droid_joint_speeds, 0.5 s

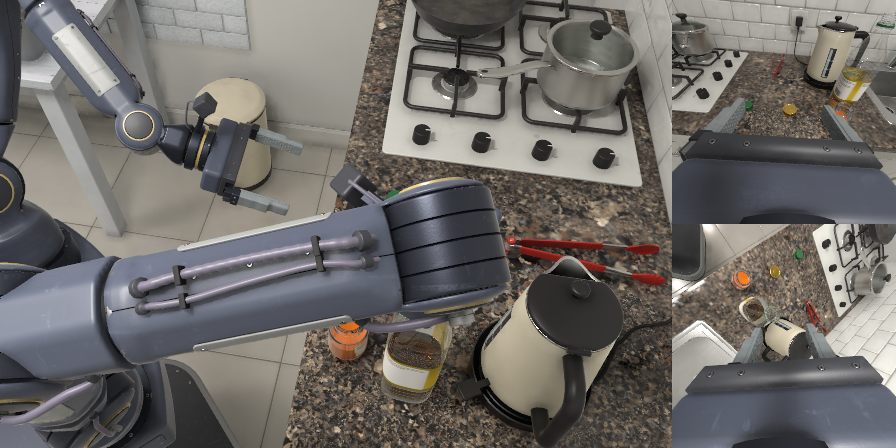R joints -16 3 -41 64 12 91 45, 430 -398 380, 42 31 -85, 83 24 50, 62. L joints 11 33 51 129 21 -35 122, 453 -69 184, 70 -65 -31, -68 -73 -2, 110. Torso joints 529. Camera 157 -594 869, 36 48 -80, 81 -58 2

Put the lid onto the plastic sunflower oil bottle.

[0.00, 0.62, 0.22, -0.27, -0.09, -0.06, -0.93, 0.44, 0.00, 0.07, 0.04, 0.03, -0.08, -0.13, 0.06, 0.00, 0.000]
